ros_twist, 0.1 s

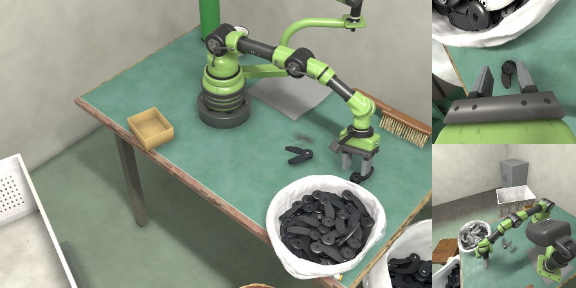R 331 354 67, 32 -3 -95, -63 -75 -19, 46. Camera 1303 -21 1165, -70 -1 -71, 3 100 -4

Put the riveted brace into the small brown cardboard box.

twist: {linear: {x: -0.082, y: -0.101, z: 0.082}, angular: {x: 0.16, y: 0.26, z: -0.19}}
gripper: {position: 0.046}
